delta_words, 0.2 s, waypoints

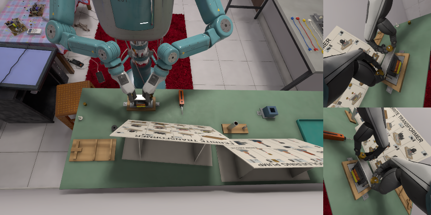R -114 660 370, 0 100 1, 50 1 -86, 15, tips 11 32 123, 23 62 124, 6 63 124. L -18 659 372, 0 100 0, 55 0 84, 13, tips 15 -33 123, 22 -62 125, 1 -60 124. Base. Camera 1558, 5 90 42, 100 -6 0

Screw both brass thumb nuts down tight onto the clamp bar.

R right 1 up 1 near 1 cw 8 close 15t509537482i498483493m499483492 L right 1 up 1 near 1 cw 8 close 13t505464482i498522491m503518491 B500500500
